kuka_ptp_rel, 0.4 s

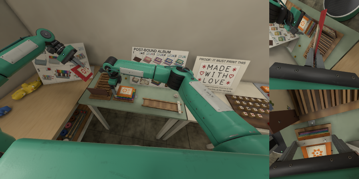R joints 79 -6 -88 72 -102 90 -7, 567 166 876, 1 -2 -100, 99 -11 1, 100. L joints 81 64 -72 83 122 -90 36, 604 382 1033, -7 -62 -78, -29 76 -58, 5. Torso joints 605. Camera 132 7 1391, 64 4 -77, 6 -100 0

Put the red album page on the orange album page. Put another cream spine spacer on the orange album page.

R: PTP_REL {A1 -0.70, A2 0.03, A3 -0.78, A4 -0.05, A5 -0.86, A6 -0.94, A7 0.10}
R: GRIP(110.0)
L: PTP_REL {A1 -1.98, A2 -1.00, A3 1.62, A4 -1.27, A5 4.23, A6 -4.32, A7 -9.72}
L: GRIP(0.0)
